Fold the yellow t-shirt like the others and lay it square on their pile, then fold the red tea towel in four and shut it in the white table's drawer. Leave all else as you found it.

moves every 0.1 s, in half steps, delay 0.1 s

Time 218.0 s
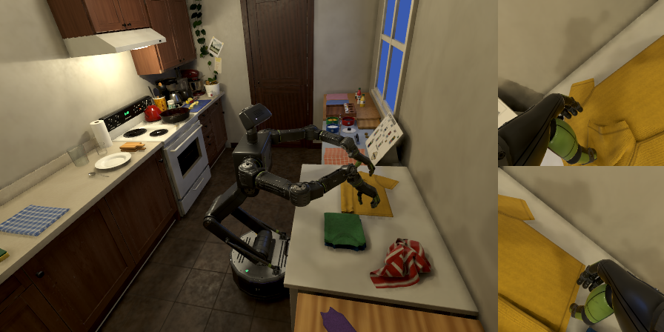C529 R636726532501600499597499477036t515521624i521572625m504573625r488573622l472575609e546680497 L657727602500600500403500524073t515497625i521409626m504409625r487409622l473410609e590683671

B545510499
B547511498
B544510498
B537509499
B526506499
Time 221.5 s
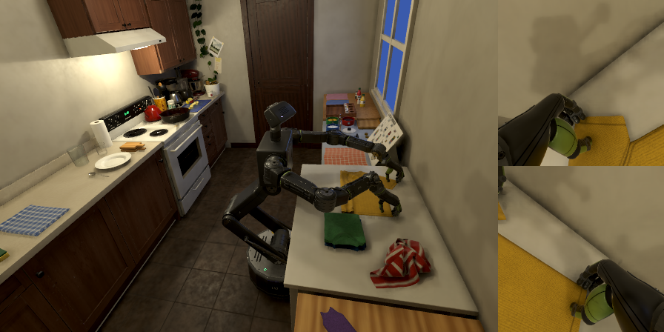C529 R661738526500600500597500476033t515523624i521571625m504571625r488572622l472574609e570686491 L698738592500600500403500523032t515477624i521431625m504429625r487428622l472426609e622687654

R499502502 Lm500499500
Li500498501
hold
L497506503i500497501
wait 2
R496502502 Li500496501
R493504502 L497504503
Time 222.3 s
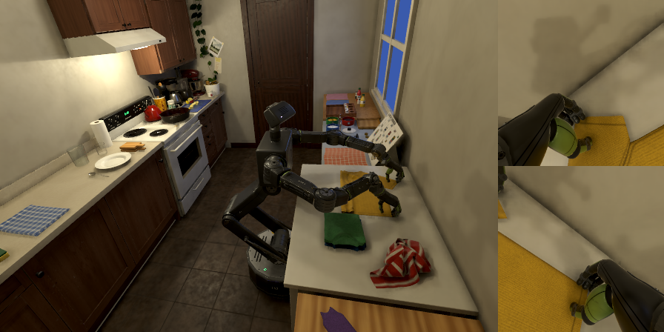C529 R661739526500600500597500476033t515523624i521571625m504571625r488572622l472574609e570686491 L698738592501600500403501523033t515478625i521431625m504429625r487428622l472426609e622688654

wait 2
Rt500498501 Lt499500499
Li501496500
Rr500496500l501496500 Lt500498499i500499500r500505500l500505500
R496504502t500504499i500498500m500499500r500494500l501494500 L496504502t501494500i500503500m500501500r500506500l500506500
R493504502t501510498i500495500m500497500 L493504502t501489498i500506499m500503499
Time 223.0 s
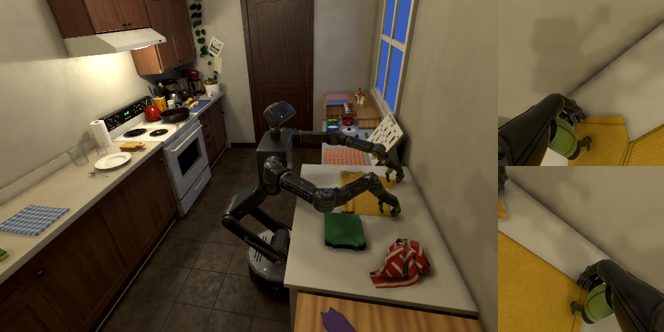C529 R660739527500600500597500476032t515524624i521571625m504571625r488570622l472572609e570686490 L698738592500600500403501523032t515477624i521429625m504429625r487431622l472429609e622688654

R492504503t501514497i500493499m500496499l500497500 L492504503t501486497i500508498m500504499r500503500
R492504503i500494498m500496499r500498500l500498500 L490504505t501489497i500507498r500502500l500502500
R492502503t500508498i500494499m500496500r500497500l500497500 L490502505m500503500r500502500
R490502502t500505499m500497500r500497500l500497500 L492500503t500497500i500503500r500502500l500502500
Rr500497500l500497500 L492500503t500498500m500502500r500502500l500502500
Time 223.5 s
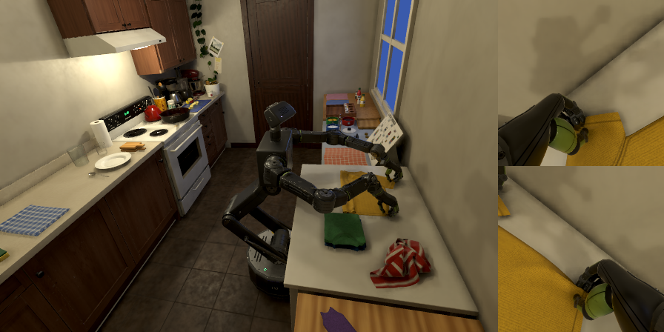C529 R659739527500600500597499476010t516538621i521563624m504565624r488564622l473566609e569686490 L697738592500600500403500523011t516462621i521438623m504434624r488436622l472433609e622688656

R493500502t500503499i500497499m500498500r500497500l500497500 L492500503t500497500i500502500m500502500r500502500l500503500
R493500502t500503499i500497499m500497500 L492502503i500503500m500502500r500502500
R492500501r500498500l500498500 L492500503t500497500m500502500r500502500l501503500
R490500502 L492500503m500502500r500502500
R492500503t500502500i500498500r500499500l500499500 L492500503t500497500i500502500m500502500r500503500l500502500
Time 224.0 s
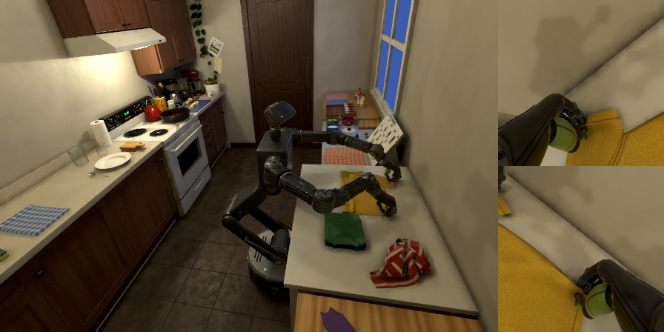C529 R657740527501600500597499476004t516541621i521560623m504561624r488561622l473563609e568686489 L695738592500600500403500523004t516459621i521441623m504437624r488439622l472437609e622688657

R493500502m500499500r500499500l500499500 L492500503t500497499i500503500m500503500l500502500
R493500502t500503500i500497500r500499500l500499500 L493500505r500502500l500502500
R492500503t500503499m500498500r500498500l500498500 L492500503t500497499i500503500m500502500r500502500l500502500
Rt500504499i499497499 Li500503499m500502500r500502500l500502500
R496500502i499496499m500498500r500498500l500498500 L496502502
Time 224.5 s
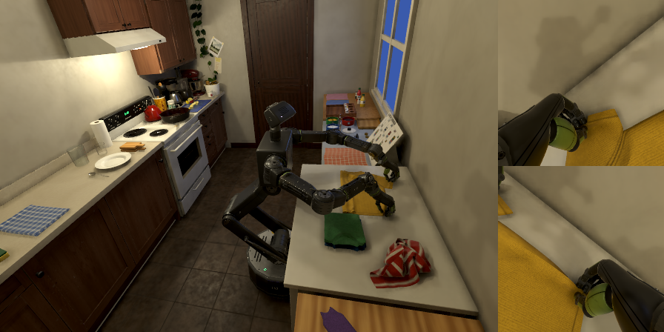C529 R656739528501600500597499476002t516542621i521559624m504560624r488559622l472561609e567687488 L694738593500600500403500523001t516457621i521443624m504440624r488442622l472440609e622688659

Lt500496499i500504499m500502500r500502500l500502500
Rm500498500
Rt500504499r500499500l500499500
Lt500495499m500501500r500501500l500501500
Ri500496499 Li499505499
Rm500499500r500499500l500499500 Lm500501500r500501500
Rt500505498 L496500502t500494498m500502500r500501500l500501500
R499498502i500495499m500498500 L496494502500500497500i500506498r500502500l500502500
R496496502500500497500r500499500 L497486503
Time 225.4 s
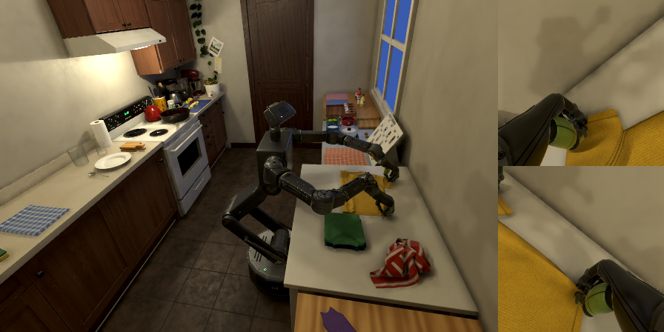C529 R655739528501600500597499476000t516543622i521558624m504558624r488556622l472558609e567687488 L694738593500600500403500523000t516457622i521443625m504443624r488445622l472443609e622688659

R496494502500498494500 L496480502498500496500m500502500e501486508
R496492502498500493500l500499500 L493474502498500496500
R496490502498500493500r500499500 L492472503500500494500t500493498i499507498
R496490502498500493500t501506498 L489472504500500494500r500501500l500501500
R496490502497500492500 L489470504498500496500
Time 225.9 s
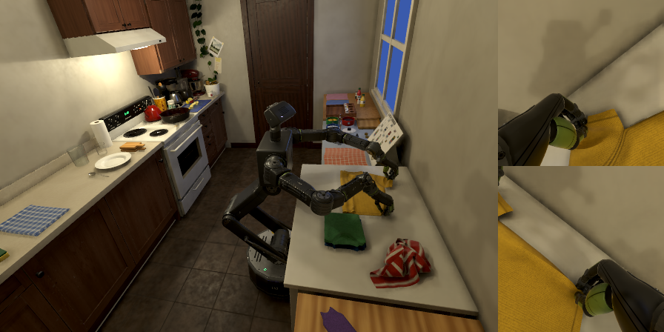C529 R655738528505600499597495476000t516543622i521558624m504557624r488555622l472557609e565687487 L693734593504600499403504523000t516457622i521443625m504445624r488447622l472445609e622685662

R495490503497500492500i500495498 L486470504498500496500t501492497i500508497m500501499r500502500
R493488502499500492500m500498499e494496495 L482470506498500493500l500501500
R493488502499500492500e492494494 L478470507498500493500
R492488503498500490500m500498500 L474470506498500493500m500501500
R492490503497500492500 L472470508498500493500
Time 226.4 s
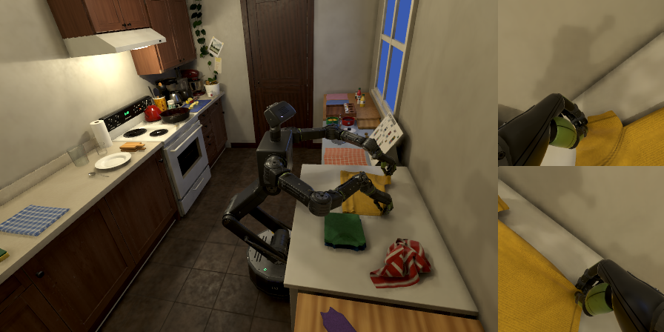C529 R654736528513599497596487476000t516543622i521558624m504557624r488555622l472557609e563686485 L689726594510600498403510523000t516456622i521443625m504445624r488449622l472446609e621683668

R490490502497500492500 L469472508500502494500
R489490504498500490500l500499500 L467474511500500494500
R489490504496500489500i499494499r500499500 L462474510498500493500
R489490504496500489500t500506498 L460476510498500493500
R487492502498500490500 L457480511498500493500
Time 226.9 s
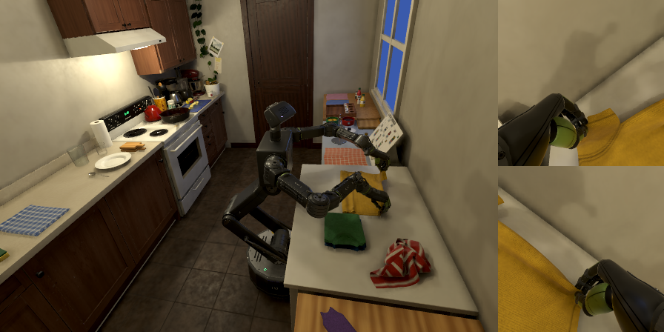C529 R652733529522597495595478477000t516543622i521558624m504556625r488554622l472556609e561687483 L681719596516599496404517523000t516456622i521443625m504446624r488449622l472447609e620681675

R487494502498500490500t500507498i500494498m500498499 L457482511498500493500e493490523
R487494502496500489500r500499500l500499500 L456486512498500493500
R486494504496500489500 L454490514498500493500
R486494504498500490500t501508497i500493498 L453494512498500493500
R489496504498500490500m500498499 L454496511498500493500
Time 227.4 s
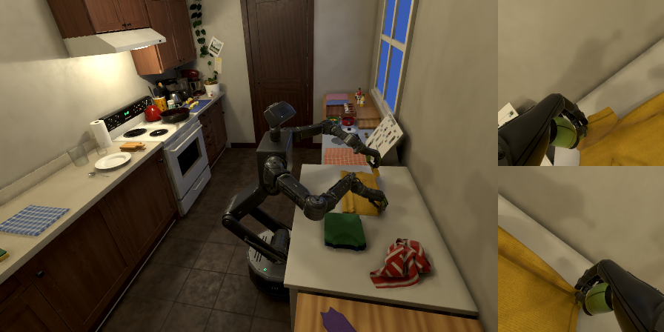C529 R650732529531595492592468478000t516543622i521557625m504556624r488553622l472555609e557689481 L669715599523597494406524523000t516456622i521443625m504446624r488449622l472447609e618680683

R489498504496500489500 L454500511498500493500
R487500502496500489500 L456504512499500492500
R487500502498500490500 L457508511499500492500
R489500504498500490500 L460512510498500493500
R489502504495500490500l501499500 L462514510500500494500e494506516
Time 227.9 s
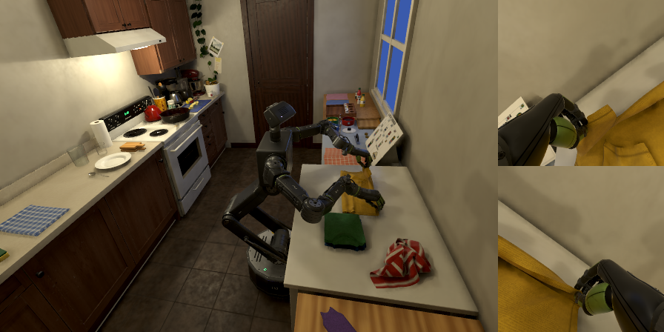C529 R647732530541591490588458478000t516543622i521557625m504556624r488553622l472555609e554691480 L658716602531595493408532522000t516456622i521443625m504446624r488449622l472447609e615682688

R490504502495500490500 L465516510500500494500e495506509
R492504503498500490500 L469518508498500493500
R490504502499500492500 L471520507498500493500
R493502502498500490500 L474522506498500493500
R493504502498500490500 L476522506500500494500
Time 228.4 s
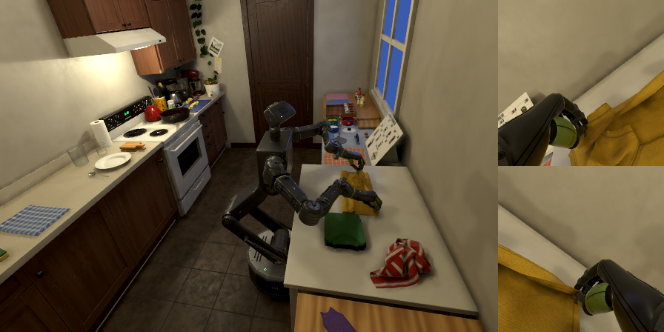C529 R645733530548587488584450480000t516543622i521557625m504556624r488553622l473554609e552694480 L649721604537593491410538522000t516456622i521443625m504446624r488449622l472447609e614685691

R493506502497500492500 L482522506500500494500
R493506502497500492500 L485524505500500494500
R496506502498500493500 L489524504498500496500
R496504502498500493500 L490520502498500496500
R496504502498500493500 L490520502498500496500
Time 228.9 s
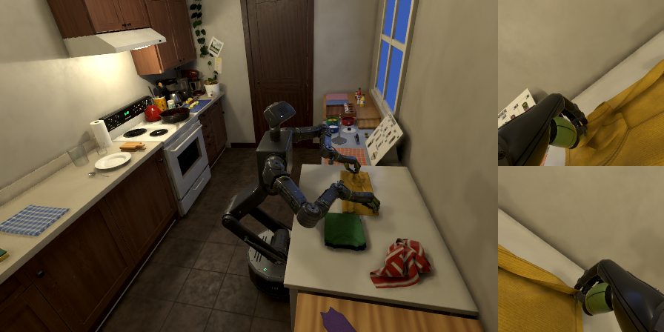C529 R644734531555582487580443481000t516543622i521557625m504556624r488553622l473554609e551697480 L645727605542590490412543521000t516456622i521443625m504446624r488449622l472447609e613691691

R497506500498500493500 L492518501498500496500
R497504500500500494500 L496518502498500496500e498508499
R497504500498500496500e502500501 L497514500498500496500
L499506502
hold
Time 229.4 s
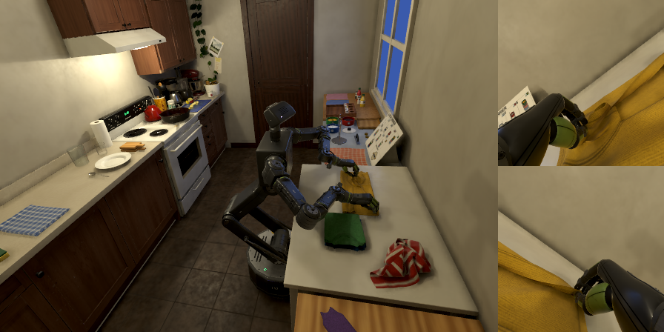C529 R644736531559579486577439481000t516543622i521557625m504556624r488553622l473554609e550699480 L644733605545589489414546521000t516456622i521443625m504446624r488449622l472447609e612694691

hold
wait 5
R495498503 L496500502
R489500504t500507498i499494498 L493502502i499508498
R490500502502500507500t500504499i499495498m501499500 L490502502502500504500t500496498i499506498r500498500l500499500
R493498502504500514500 L492500501502500510500t499504501i499501500m500497501r500494500l500495500
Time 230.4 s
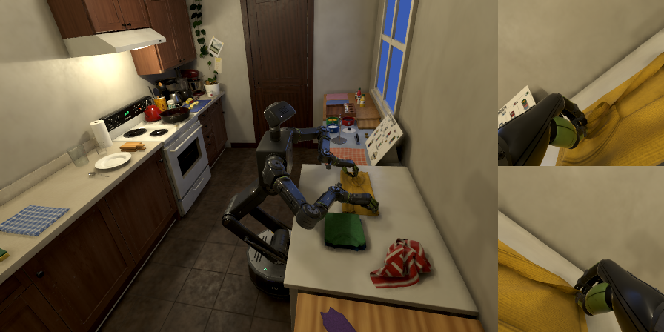C529 R643736531560579485577438482000t516543622i521557625m504556624r488553622l473554609e550699480 L643733605545588489414547521000t516456622i521443625m504446624r488449622l472447609e612694692

R493494502505500515500t500501500i500497499m500500501r500501500l500502500 L493496502504500511500t499508502i500498500m500495501r500492500l500493500
R492494503504500517500t499494501i500501500m500503501r500506500l500506500 L495496503504500511500t500511502i500495500m500493501r500492500l500493500
R492496503504500517500t499491501i500503500m500505500r500508500 L493498502502500513500r500494500l500494500
R493496505504500517500t499489501i500506500m500506500r500508500l500506500 L493498502502500513500t500507500i500494500m500495500r500495500l501494500
R493496502504500517500m500505500r500507500l500507500 L493498502502500513500
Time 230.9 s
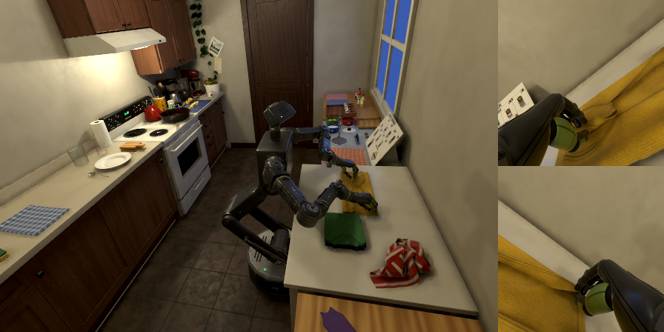C529 R641736531548587488585451480005t515538624i521558625m504558625r488557621l473558609e550696479 L641734606536593491410537522011t515466624i521440625m504440625r488440621l472439609e612693691

R493496502504500517500t500493500i500506500m500506500r500506500l500508500 L493498502502500513500t500504500i500496500m500496500r500495500l500495500
R493496502504500517500t500496500m500504500l500507500 L493496502504500511500i500497500r500497500
R493496505506500518500t500495500i500505500m500505500r500505500l500506500e510480501 L493496502504500511500t500504500i500496500m500496500r500495500l500495500
R495496503505500515500e508478499 L493498502502500513500r500497500l500497500
R493496502505500515500t500495500i500504500m500505500r500505500l500504500 L493498502502500513500t500505500i500496500m500495500r500496500l500496500
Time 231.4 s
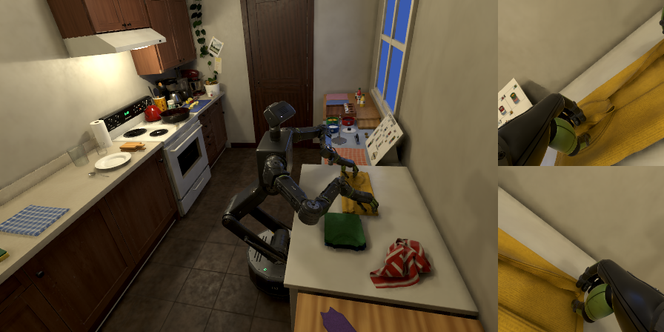C529 R639736532533594492591466478023t515528624i521566625m504566625r488566621l473568609e552691479 L639734606525597494406526522022t515472624i521434625m504434625r488434622l472432609e613691691

R493498502504500517500m500503500l500503500 L495498503502500513500i500497500r500497500l500497500
R493496502504500517500t501495500i500504500m500504500r500504500l500505500 L493498502504500511500t500505500i500495500m500495500r500496500l500495500
R493496502504500517500 L493498502504500511500r500497500
R493496502504500517500l500502500 L494498500502502513500l500498500e503486497
Rm500501500 L496498502
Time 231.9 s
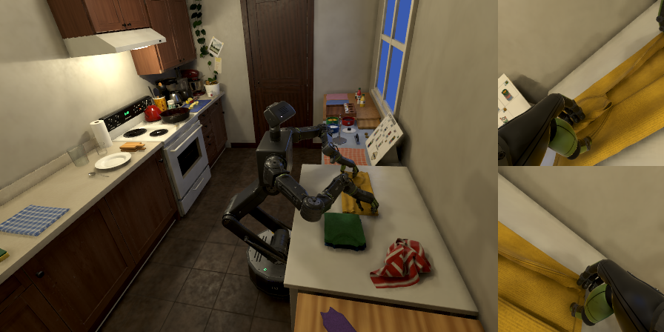C529 R637736532518598496596481477035t515522624i521571625m504572625r488572622l473575609e554688480 L637734606514599497404514523035t515478624i521428625m504428625r487428622l472425609e613689691

hold
R499498502500500500500
hold
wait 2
L500498500
L500500500
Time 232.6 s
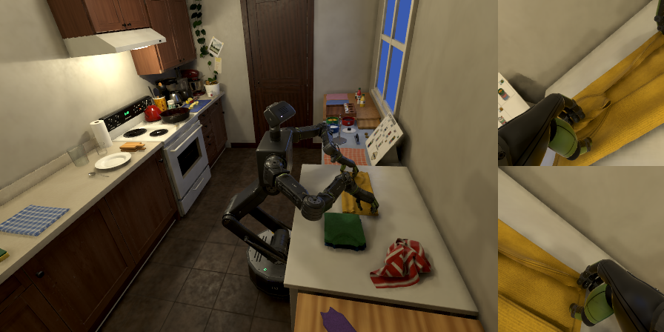C529 R636736532514599497596486477036t515521624i521572625m504572625r488573622l473575609e555687480 L637734607510599497403511524036t515479624i521427625m504427625r487427622l472425609e613688691

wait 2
L499498502
hold
R496496502502500507500 L496498502502498504500
R493496502506500521500 L490498502504498511500
R492494503508500528500 L486498504504500517500
